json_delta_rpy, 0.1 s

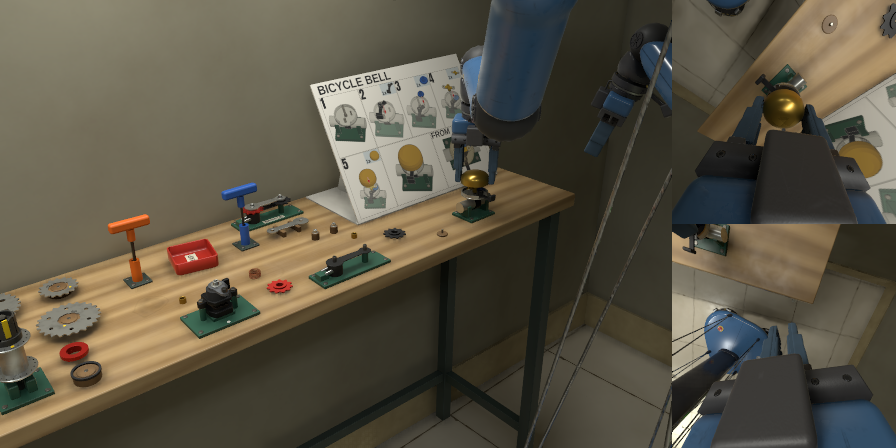R 460 -272 133, 27 21 -94, 62 -79 0, 14. L 545 -46 88, 0 0 -100, 67 74 0, 56. Base. Camera -516 733 603, 83 -36 -43, -42 -91 -4

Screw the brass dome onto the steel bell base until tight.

{"left": {"position": {"x": 0.0, "y": 0.4, "z": -2.3}, "grip": 0.53}}
